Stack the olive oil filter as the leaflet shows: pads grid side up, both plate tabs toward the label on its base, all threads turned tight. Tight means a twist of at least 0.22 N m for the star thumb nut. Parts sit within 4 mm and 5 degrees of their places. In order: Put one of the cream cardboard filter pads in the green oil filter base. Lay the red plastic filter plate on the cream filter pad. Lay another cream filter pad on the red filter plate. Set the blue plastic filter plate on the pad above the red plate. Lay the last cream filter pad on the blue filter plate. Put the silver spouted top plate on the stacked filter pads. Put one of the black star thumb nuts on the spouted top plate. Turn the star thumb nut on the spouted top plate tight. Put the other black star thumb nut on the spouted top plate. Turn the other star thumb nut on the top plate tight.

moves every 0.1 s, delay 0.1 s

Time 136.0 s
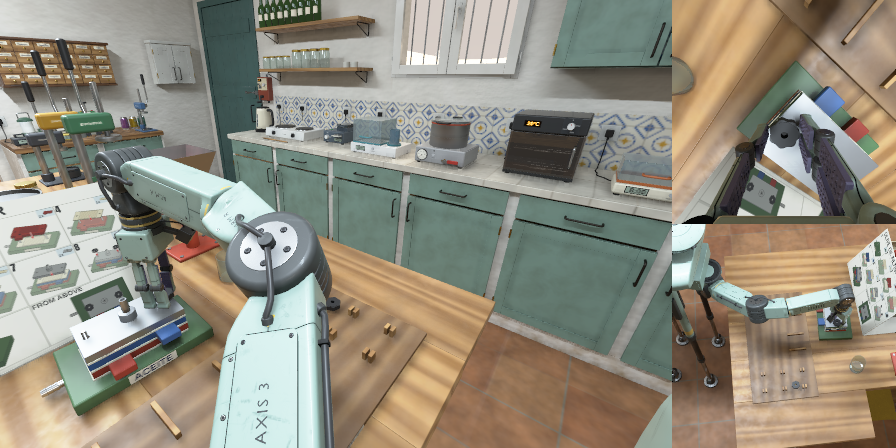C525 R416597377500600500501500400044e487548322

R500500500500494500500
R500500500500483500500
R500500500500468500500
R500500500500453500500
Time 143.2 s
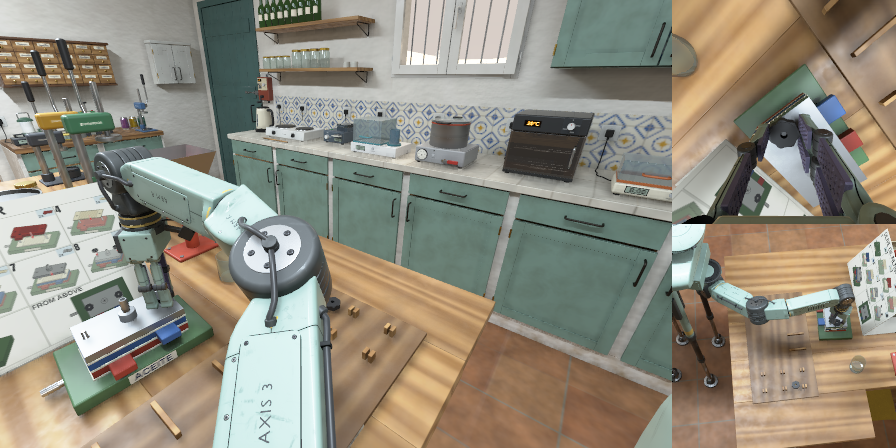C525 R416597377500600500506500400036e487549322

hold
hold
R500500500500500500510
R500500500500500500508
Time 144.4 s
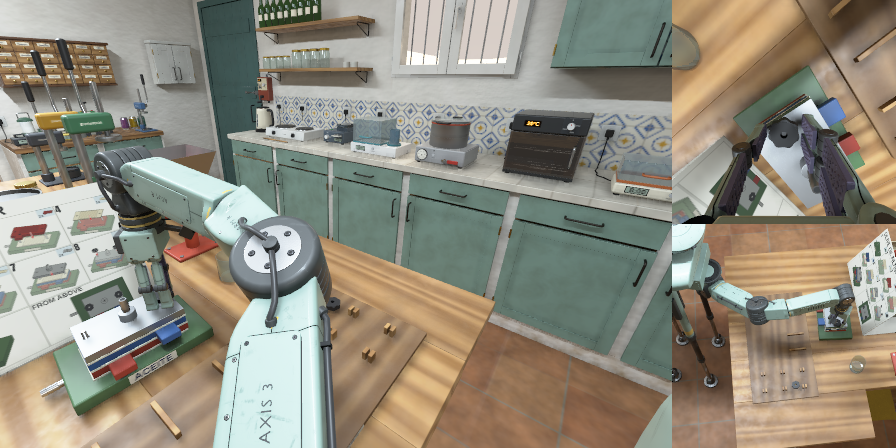C525 R415597377500600500541500409044e487551323

R500501500500442500500
R500500500500441500500
R500500500500442500500
R500500500500441500500
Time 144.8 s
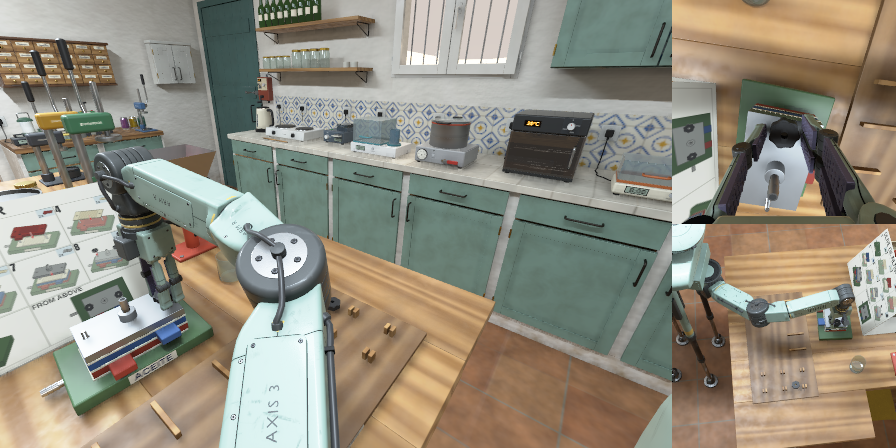C525 R416597377500600500595500468044e487554324

R500500499500442500500
R500500500500443500500
R500500500500442500500
R500500500500441500500
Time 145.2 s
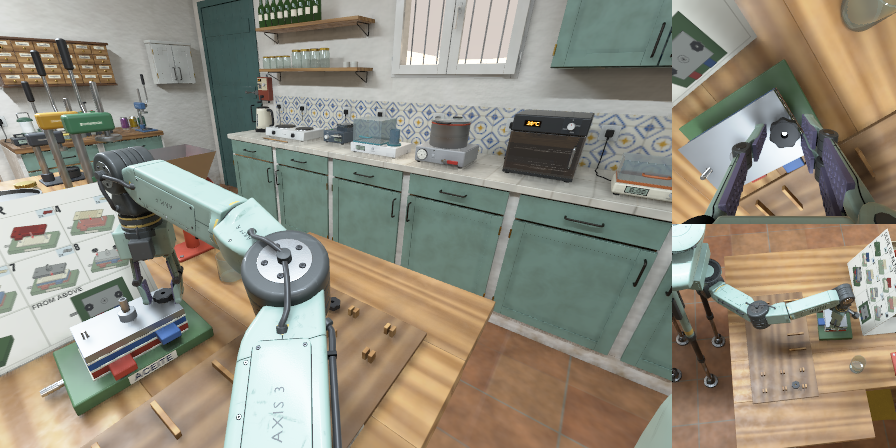C525 R416597377500600500588500547044e487556325

R500500500500441500500
R500500500500441500500
R500500500500441500500
R500500500500441500500
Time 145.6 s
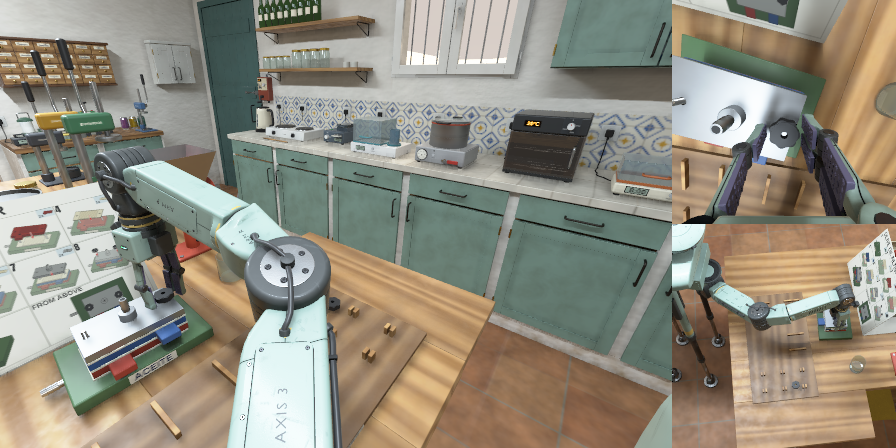C525 R416597377500600500524500597044e487558326

R500501500500442500500
R500500500500442500500
R500500500500442500500
R500500500500441500500
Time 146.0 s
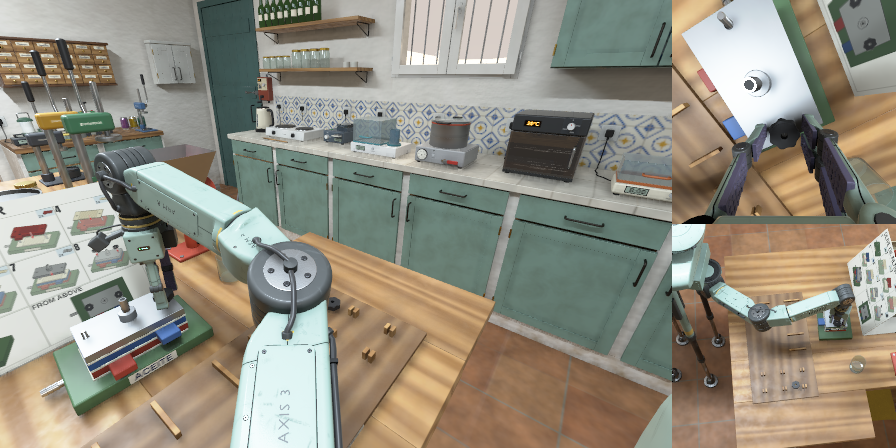C525 R416597377500600500445500583044e487560327

R500500500500441500500
R500500500500442500500
R500500501500443500500
R500500501500442500500
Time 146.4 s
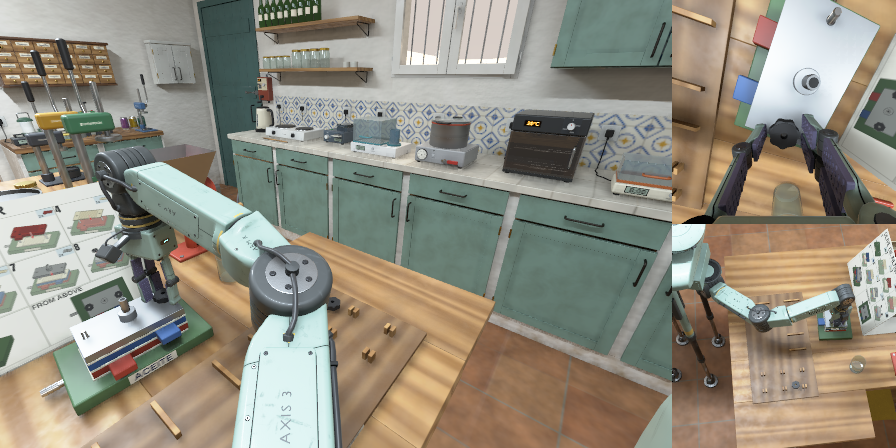C525 R416597377500600500401500515044e487562327

R500500500501444500500
R500500500501452500500
R500500500500465500500
R500500500500481500500
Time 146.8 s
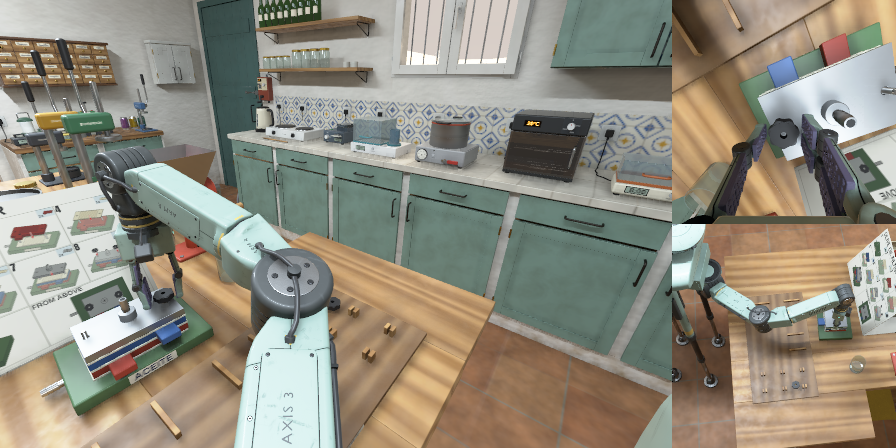C525 R416597377500600501416500446044e487563327

hold
hold
R500500500500501499485
hold
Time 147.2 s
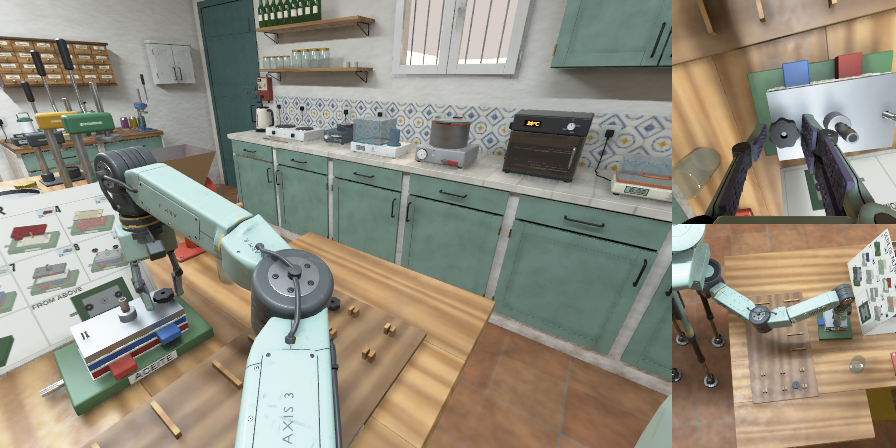C525 R416597377500600500422500437044e487563327

R499500500500500500500
hold
hold
R500500500
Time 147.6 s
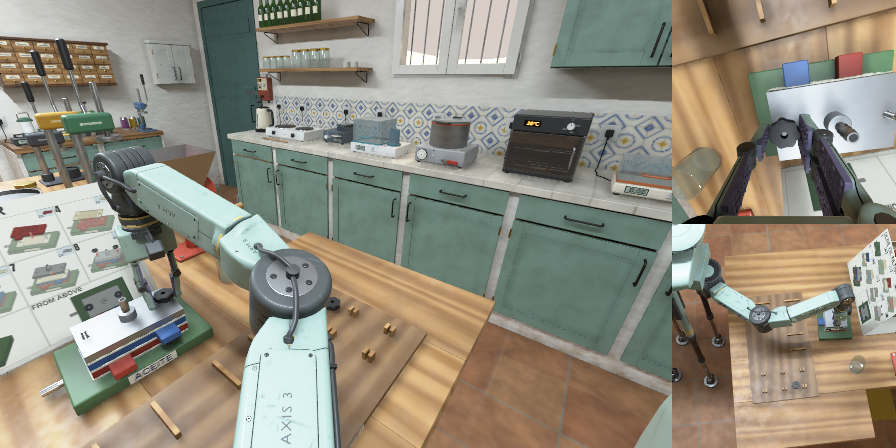C525 R416597377500600501422501437036e486563327

R500500500500502500500
R500500500500511500504
R500500500500522500500
R500500500500537500500
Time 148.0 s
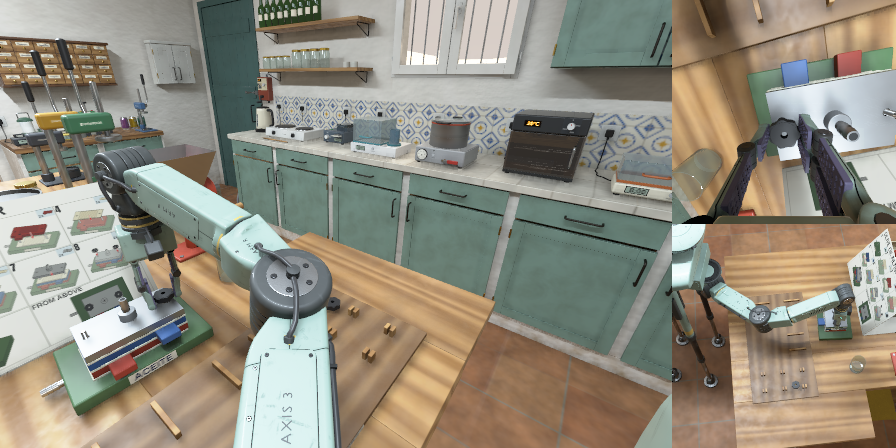C525 R416597377500600501416501445036e487562327

R500500500500548500500
R500500500500553500500
R500500500500554500500
R500500500500555500500
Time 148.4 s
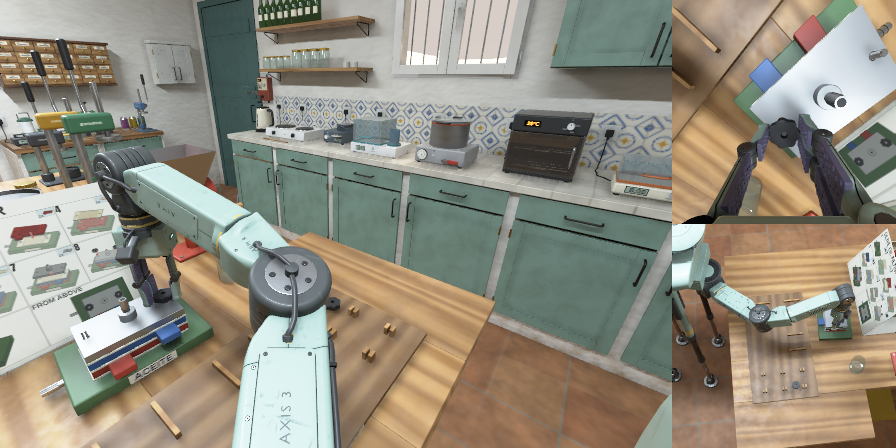C525 R416597377501600500400500509036e487561327

R500500500500555500500
R500500500500555500500
R500500500500556500500
R500500500500555500500
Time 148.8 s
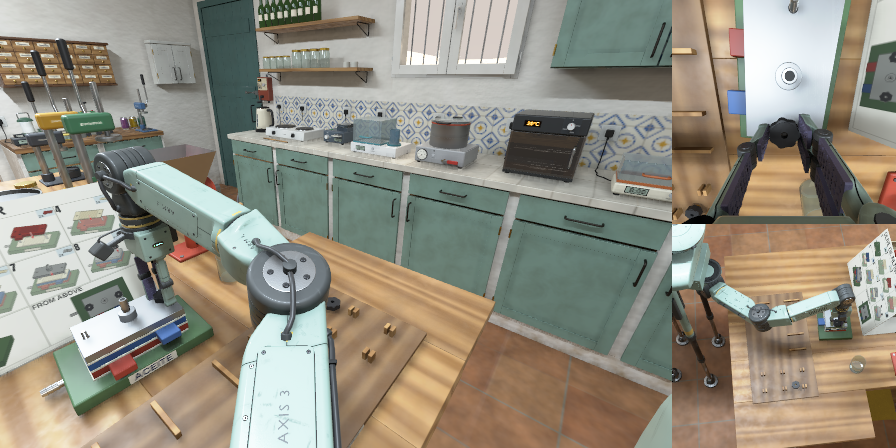C525 R416597377501600500435500576036e487560327

R500500500500556500500
R500500500500555500500
R500500500500555500500
R500500500500554500500
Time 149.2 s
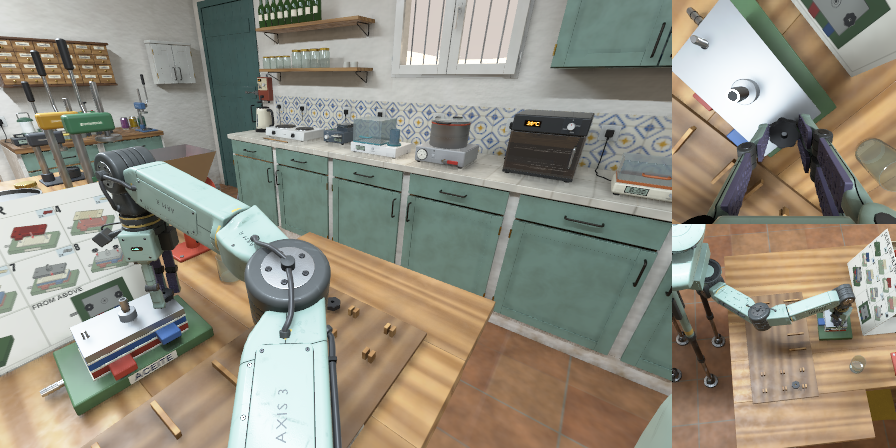C525 R416598377500600500508500600036e487558326

R499500500500555500500
R500500500500554500500
R500500500500555500500
R500500500500556500500
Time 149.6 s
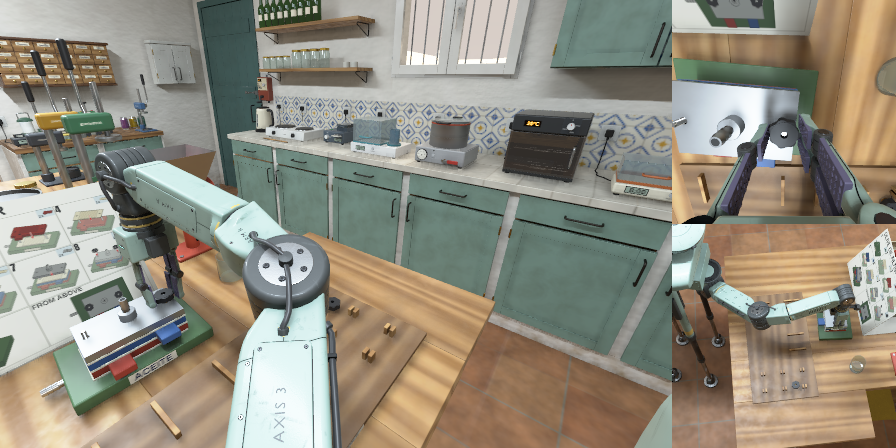C525 R416598377500600500575500566036e487556325

R500500500500555500500e501498499
R500500500500555500500
R500500500500555500500
R500500500500554500500
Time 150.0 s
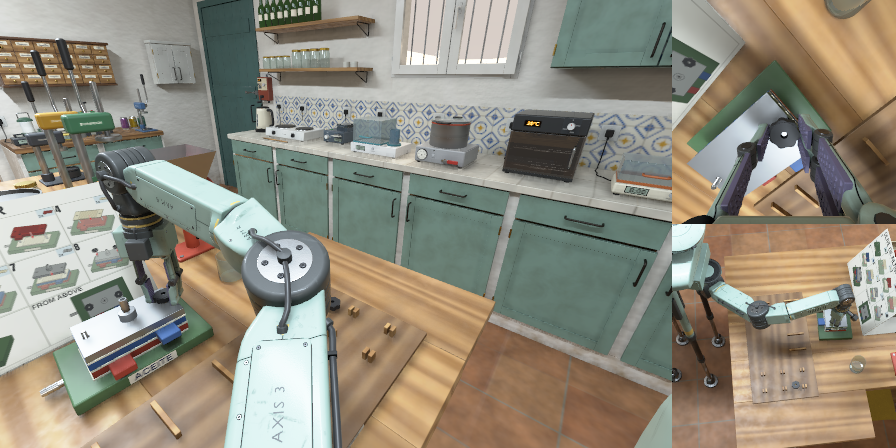C525 R416598377500600500600500494036e488554325

R500500500500553500500
R500500500500544500500
R500500500500533500500
R500500500500518500500
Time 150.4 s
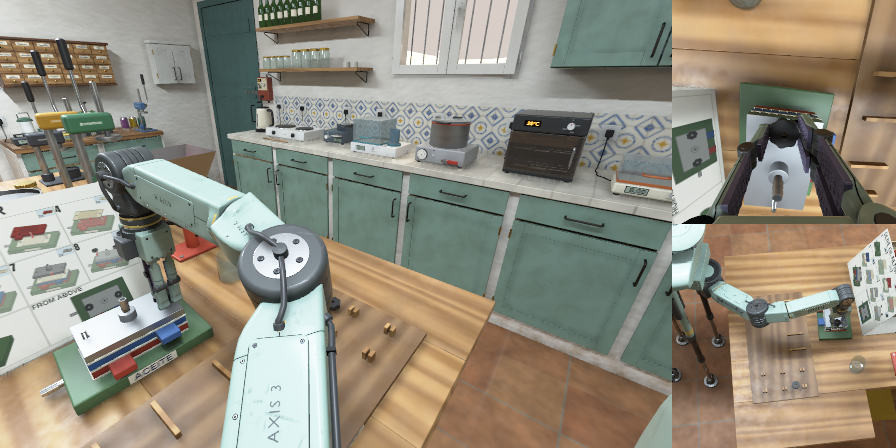C525 R416598377499600500574501433036e488552324

hold
hold
hold
R500500500500511500490
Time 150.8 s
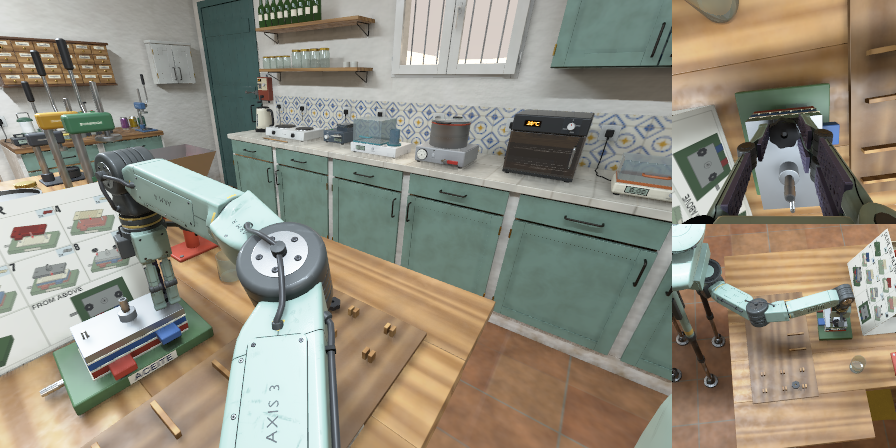C525 R416598377500600500567501426036e487552324

R500500500500522500500
R500500500500527500500
R500500500500528500500
R500500500500528500500
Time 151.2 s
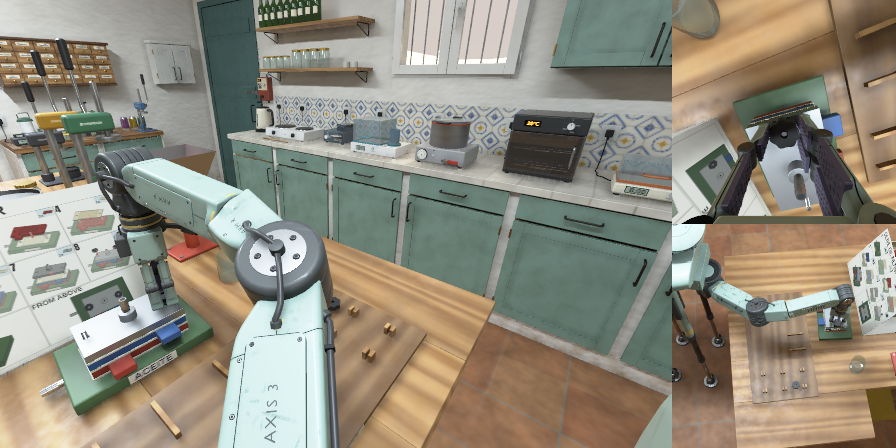C525 R416598377500600500544501410036e487551323

R500500500500526500500
R500500500500517500500
hold
hold
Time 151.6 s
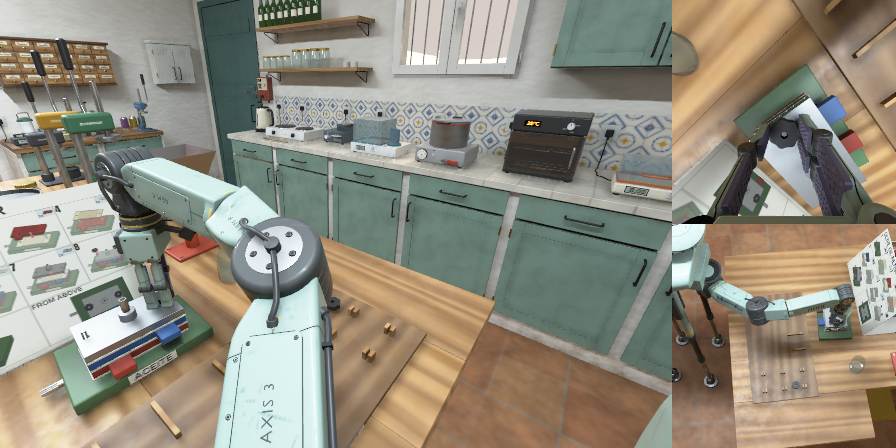C525 R416598377500600500516500401035e487550323

hold
R500500499500501500510
hold
hold
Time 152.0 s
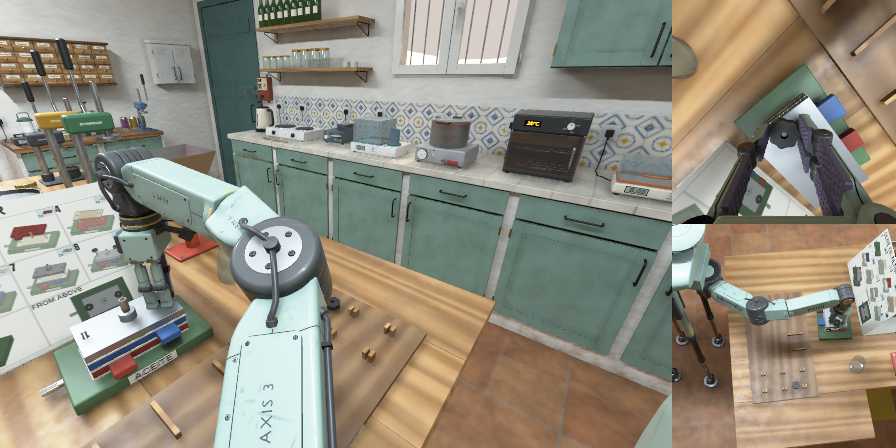C525 R416598377500600500516500401040e487550323

hold
hold
hold
R500497501
R500492500
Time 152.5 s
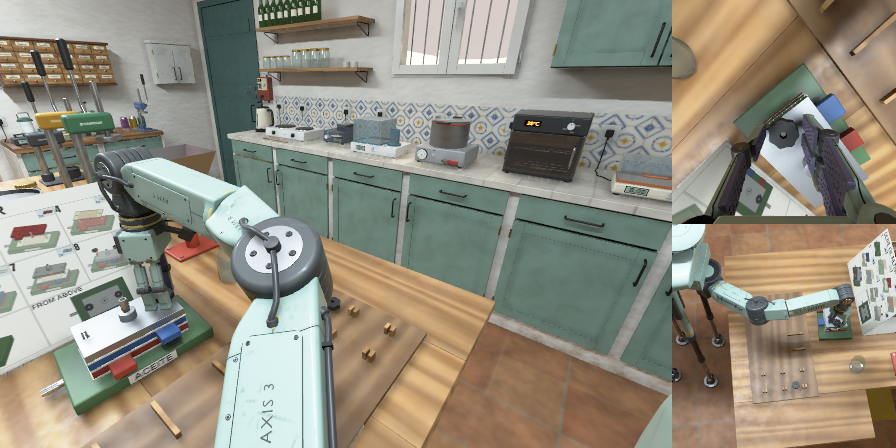C525 R416597377500600500515500401046e487550323

R501485500501500501500
R504478501503501501500
R512477503506502503520e518491496
R522481505510503505500e538496497
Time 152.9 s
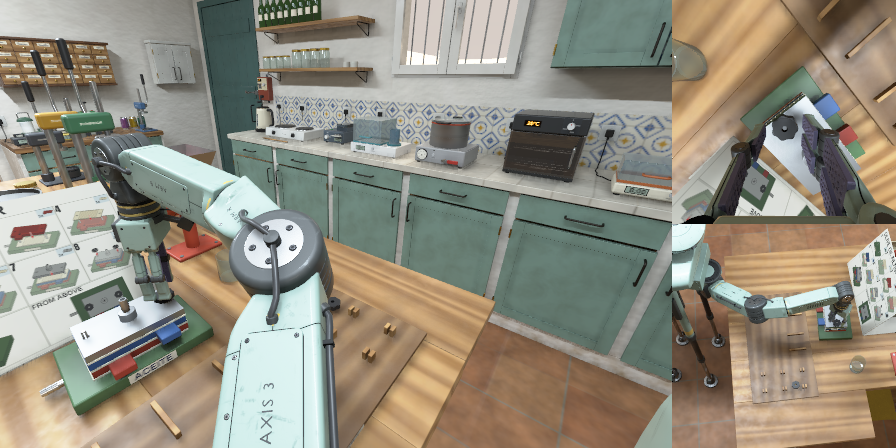C525 R417589377498600504514505401047e490546321

R536489509513505506500e557507499
R547496511515507507500e567516497
R554502512515509506500e569516490
R559504512513509505500e564521488
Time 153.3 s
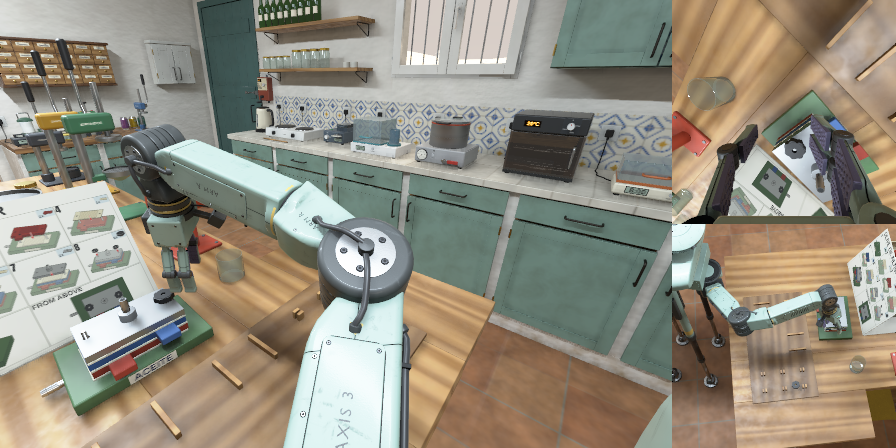C525 R435587381491596525503526403066e515550319

R561504512510509503500e555520486
R560506513505509501500e543514485
R561507513501510499500e534508484
R561508512497510498500
